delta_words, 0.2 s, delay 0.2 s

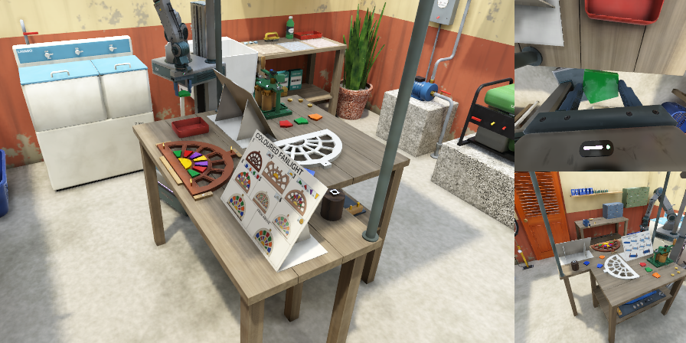R -373 731 1954, -1 100 -1, -78 -1 -63, 66. Base. Camera 870, 1 53 85, 100 -3 0

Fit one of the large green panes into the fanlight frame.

R right 0 close 11 B609508585
